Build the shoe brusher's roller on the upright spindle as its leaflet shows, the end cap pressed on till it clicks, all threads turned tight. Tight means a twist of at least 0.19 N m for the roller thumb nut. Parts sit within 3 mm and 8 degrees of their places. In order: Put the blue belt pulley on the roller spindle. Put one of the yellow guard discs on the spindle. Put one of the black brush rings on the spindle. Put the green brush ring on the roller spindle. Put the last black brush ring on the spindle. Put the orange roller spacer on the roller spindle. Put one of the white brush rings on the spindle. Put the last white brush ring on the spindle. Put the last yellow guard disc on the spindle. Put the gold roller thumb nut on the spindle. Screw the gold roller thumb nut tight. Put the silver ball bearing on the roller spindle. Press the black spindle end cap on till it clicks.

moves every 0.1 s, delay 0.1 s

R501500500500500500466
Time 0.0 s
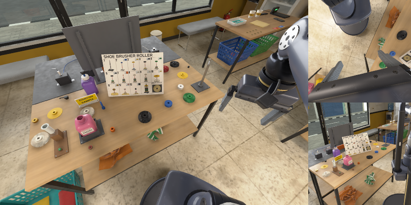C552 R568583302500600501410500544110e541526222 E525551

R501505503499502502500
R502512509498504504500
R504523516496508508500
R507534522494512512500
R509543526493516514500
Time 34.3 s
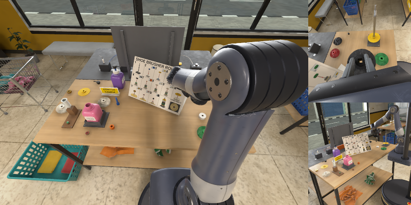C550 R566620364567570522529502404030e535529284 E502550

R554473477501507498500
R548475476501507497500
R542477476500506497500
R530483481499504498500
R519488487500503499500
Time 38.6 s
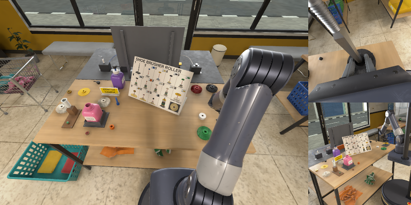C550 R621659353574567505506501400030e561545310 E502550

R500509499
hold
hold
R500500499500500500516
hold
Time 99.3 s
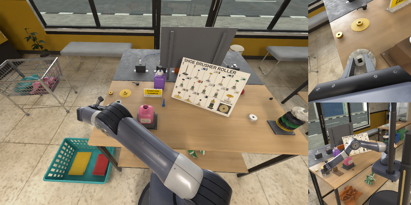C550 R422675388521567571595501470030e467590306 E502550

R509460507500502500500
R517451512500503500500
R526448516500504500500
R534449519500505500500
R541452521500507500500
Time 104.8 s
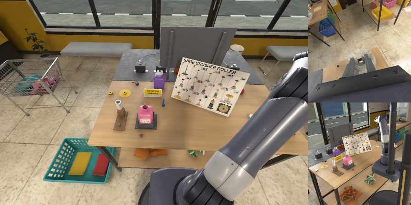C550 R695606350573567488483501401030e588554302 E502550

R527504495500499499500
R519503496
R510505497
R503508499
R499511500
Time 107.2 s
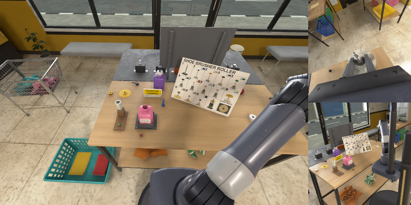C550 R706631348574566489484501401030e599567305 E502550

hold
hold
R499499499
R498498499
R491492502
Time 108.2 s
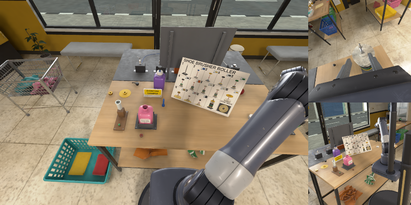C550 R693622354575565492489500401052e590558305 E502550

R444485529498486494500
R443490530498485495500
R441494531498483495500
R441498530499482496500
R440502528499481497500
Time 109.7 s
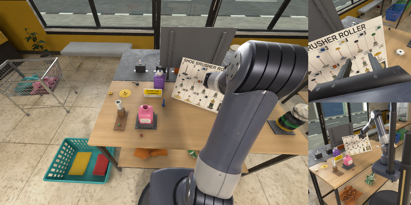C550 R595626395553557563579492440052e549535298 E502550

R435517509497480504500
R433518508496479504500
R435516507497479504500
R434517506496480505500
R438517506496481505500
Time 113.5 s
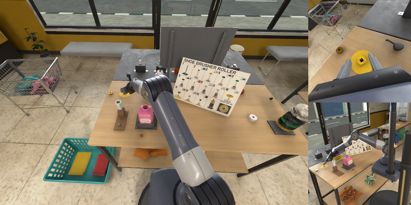C550 R444669428449567554573501568052e503582333 E502550

R501499499
R501500499
R498505501
R496512504
R496517504
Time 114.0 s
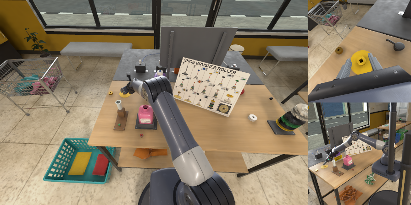C550 R444671429449567554573501568052e503583333 E502550

R497517503
R498513501
R500507500
R501502499
R501500499
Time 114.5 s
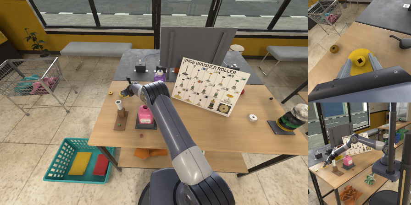C550 R442678430449567554573501568052e502591335 E502550

hold
R501499499500500500469
R501499499
hold
hold
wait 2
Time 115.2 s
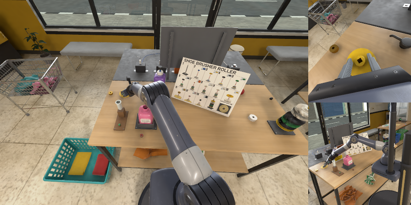C550 R442679430449567554573501568042e502591336 E502550

hold
hold
hold
hold
R502487500
R506474501
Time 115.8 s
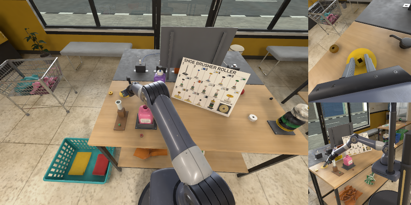C550 R442678430449567554573501568030e502591335 E502550

R515460503500502500500
R524451504500503500500
R533448503500503500500
R539447502500503500500
R544451501499504500500
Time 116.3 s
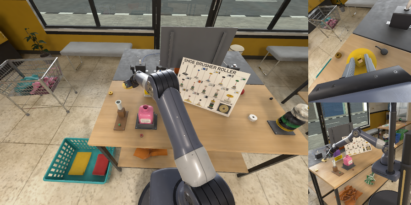C550 R454655432451567556576501565030e508575332 E502550

R548452499499505500500
R551456496499505500500
R553458493500505499500
R554463491500505499500
R556465488499505500500
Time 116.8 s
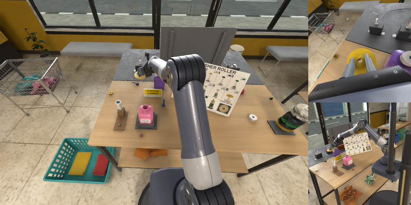C550 R480631430457567560582501558030e522555323 E502550

R558468486499506500500
R559470484499506499500
R558475482499506499500
R559478481499507499500
R561481479499507500500
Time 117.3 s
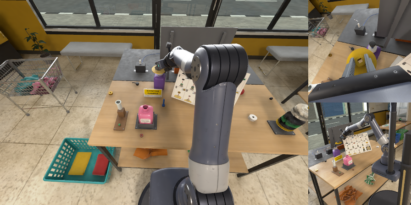C550 R512616422464568564588501548030e535542309 E502550

R561485478499507500500
R562490477499507500500
R563493477499508499500
R562497477499508499500
R563500477499508500500
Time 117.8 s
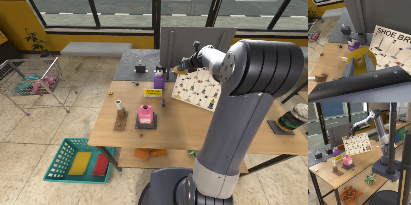C550 R545610410473569567593501536030e545534296 E502550

R563502477499509500500
R562504478499509500500
R563505477500509500500
R564507477500509500500
R563507476500509500500
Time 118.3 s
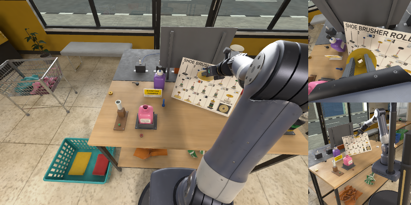C550 R579612397484570570598502520030e554532289 E502550

R562508476500509500500
R561507476501509500500
R561506476501509500500
R561505474501509499500
R561504474501509499500
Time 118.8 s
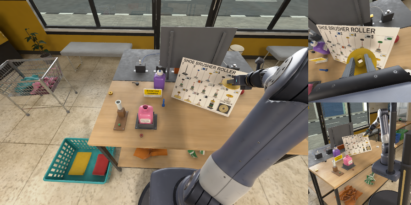C550 R612616384495569572600503504030e564534287 E502550

R560503473501508500500
R560502472502508500500
R560500470502508499500
R558497469501508499500
R558495467501508499500
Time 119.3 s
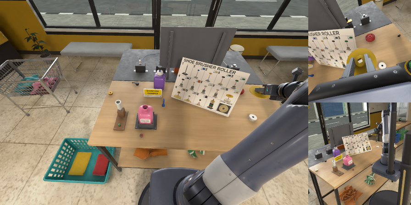C550 R645617368507567574599502489030e577538284 E502550

R556494466501507499500
R554492464501507499500
R553490462501507499500
R552489459500507499500
R549489458500507499500
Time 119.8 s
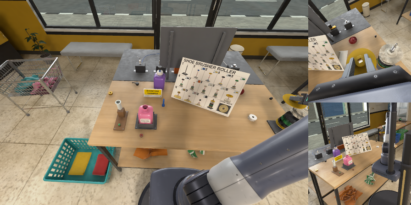C550 R675613348517566573597501476030e590543278 E502550

R545488458499507499500
R538489461499506499500
R527491471499505500500
R517493481499503500500
R507496492
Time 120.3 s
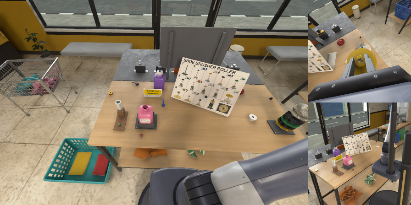C550 R695607329525567570594501466030e599549271 E502550

hold
R499499500
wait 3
R498499500
R497500501
R497500501
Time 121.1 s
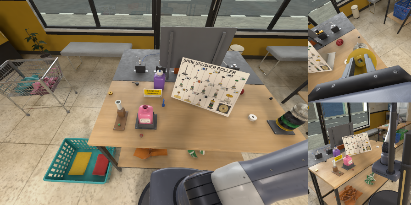C550 R696607327525567570594500466030e600550270 E502550

hold
hold
R502500507
R505502516
R508505525
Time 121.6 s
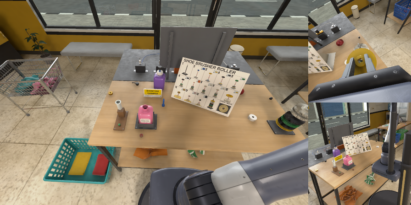C550 R696607330525567570594500466030e601550271 E502550

R510506532
R511506535
R511506534
R509504527
R506503519
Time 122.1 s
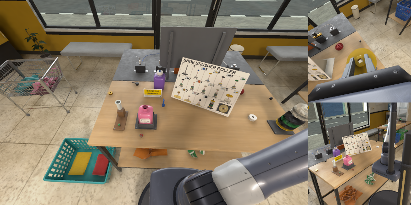C550 R702611346525567570594500466030e607560279 E502550

R502505510
R500508503
R499511499
R499513499
R499516499
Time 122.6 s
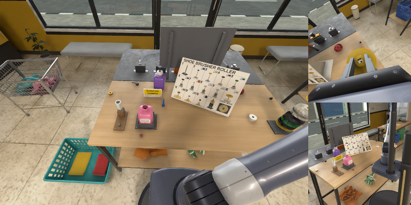C550 R704616350525567570594500466030e610565282 E502550

R499519499
R499521500
R499520500
R499515500
R499509499
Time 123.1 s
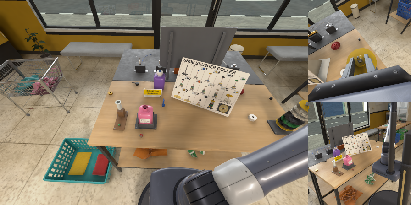C550 R704626350525567570594500466030e611567283 E502550

hold
hold
R499499500
hold
R498499500500500500516
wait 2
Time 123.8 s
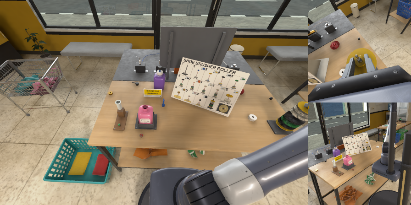C550 R704628350525567570594500466031e612568283 E502550

hold
R500497499
R499488500
R497477502501499500500
R490464505501498500500
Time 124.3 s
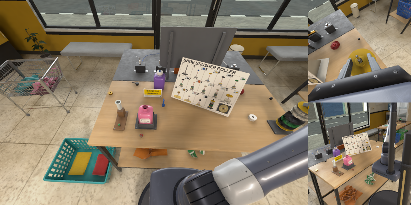C550 R704626350525567570594500466046e611567283 E502550

R482456509501498500506
R469456515501497499500
R456462520501495500500
R446473523501494500500
R442483525502493500500
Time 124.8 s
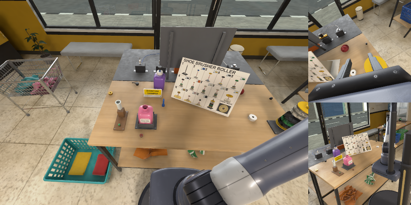C550 R691606357522566572596500471052e601555283 E502550

R440491525502493500500
R439497524501493500500
R438501524501492500500
R437504524501492500500
R438506522501492501500
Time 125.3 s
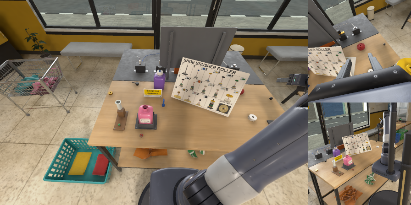C550 R659602371512563576599501484052e583541284 E502550

R437508522501492501500
R439509522501492500500
R439509522501492500500
R438509521501491500500
R439509521501491500500
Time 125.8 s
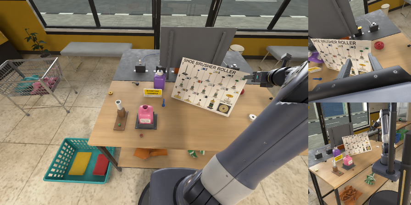C550 R626606384501562579600501498052e569535285 E502550

R439509521500491501500
R438509520500490501500
R438510519500490500500
R438510519500490500500
R437510519500490500500
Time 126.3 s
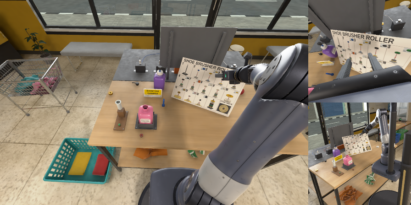C550 R593612396487562578599501515052e560533289 E502550

R439510518500490500500
R438510518500490501500
R438509518500490501500
R438509518500490500500
R438509517500490500500
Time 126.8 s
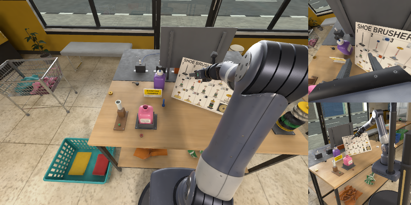C550 R559617406473562574594501533052e552535296 E502550

R437509517500490501500
R439509517500490501500
R438509517500490500500
R437509516501491500500
R438509515501491501500
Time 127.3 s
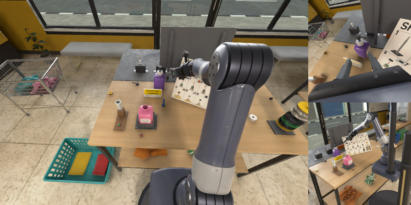C550 R525623417460562567587502550052e543540307 E502550

R438510514500491501500
R438510514500491500500
R438510513500492500500
R439512511500492500500
R439513510501492501500
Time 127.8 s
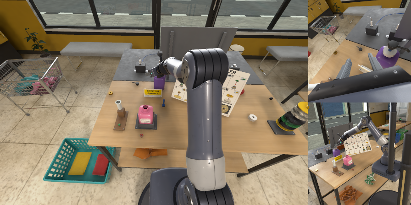C550 R490629425449562560577502563052e530549318 E502550

R438514508501492501500
R438515506501493500500
R438518504501494500500
R440519502501494500500
R441522499500494500500
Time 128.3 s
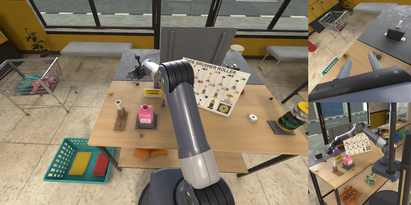C550 R457638430442562553568501573052e515564327 E502550

R442525497500494501500
R445529495501495501500
R448534493501496500500
R458537493501497500500
R468540493501497501500
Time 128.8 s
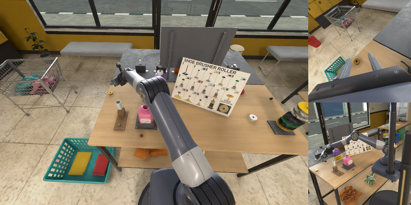C550 R425653429437562547560501580052e499584332 E502550

R483532495
R494521497
R500509498501500500500
R501503499
hold
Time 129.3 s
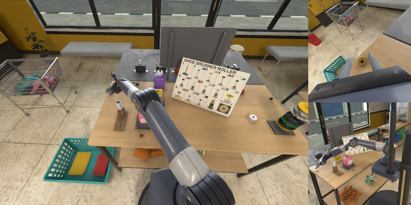C550 R416668426436561546558500581052e493598333 E502550

hold
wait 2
R502499498
R503498498
R503498499
R502498499
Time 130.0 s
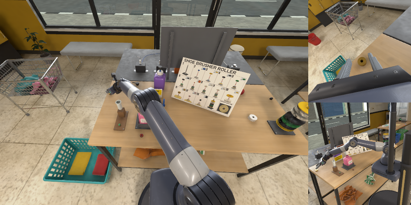C550 R416668426436561546558500582052e493598333 E502550

hold
hold
R498506501
R495515503
R494521503
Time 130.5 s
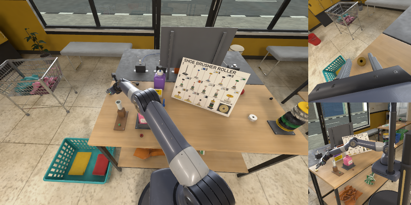C550 R416670427436561546558500581052e493599333 E502550

R496519502
R498514501
R500507500
R501502499
hold
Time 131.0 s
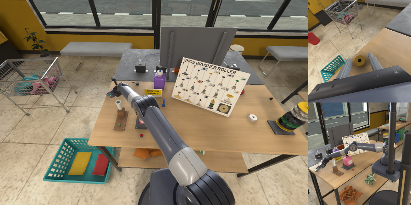C550 R414678428436561546558500581052e492610334 E502550

hold
R501498499500500500469
hold
hold
R501499499
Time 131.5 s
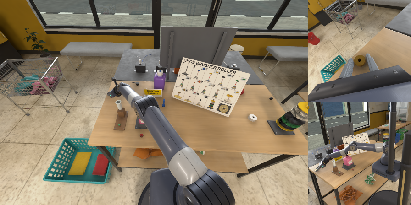C550 R414679428436562546558500581035e492610334 E502550

hold
hold
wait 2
R503489499
R508478500
R522467500499499499500
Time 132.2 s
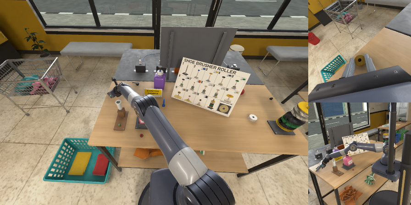C550 R414677428436562546558500581031e492608334 E502550

R537464498498499497500
R550464496499499497500
R556470492498499497500
R559476489498499497500
R560478486498499497500
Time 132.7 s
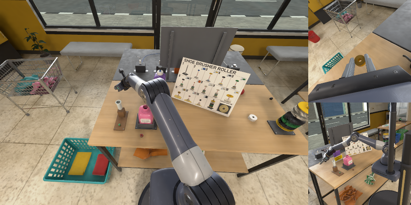C550 R434661427438565543557500582031e503583333 E502550

R560480483499500497500
R561481481499500498500
R560483479
R559484478499500499500
R559483477
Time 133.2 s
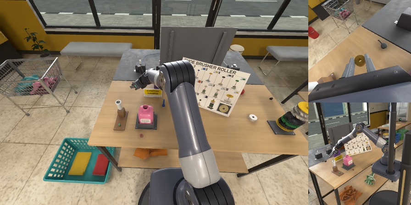C550 R466651417440568542557499582031e519561327 E502550

R559482476
R559482476
R557481477
R557480479501500501500
R558479481
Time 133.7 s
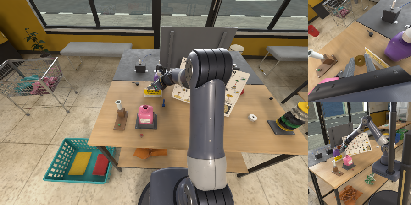C550 R497642405441569542557499582031e536547316 E502550

R560478483501499502500
R559479484501499502500
R559479485
R559479486501500500500
R560480485
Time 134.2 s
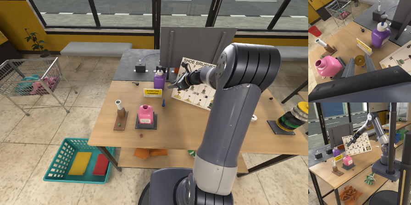C550 R528631396438566543556499583031e550540306 E502550

R560481483
R561483482
R560483480499499500500
R560484477498500500500
R557486475
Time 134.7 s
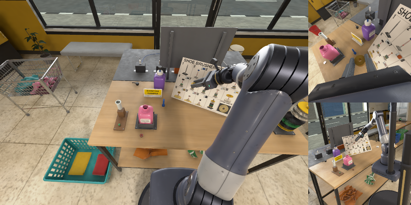C550 R560621386438566543556498583031e562538298 E502550

R556487472499500500500
R555487470499500500500
R554487466499501501500
R552488463
R550489460500501502500
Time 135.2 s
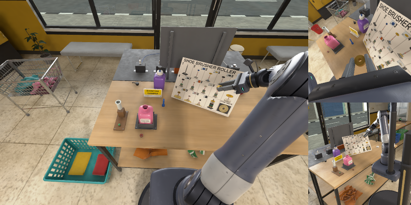C550 R590614371439567542557500582031e573539291 E502550

R547489459501501502500
R543489459502500502500
R536490461502500502500
R526493470502500502500
R516496481
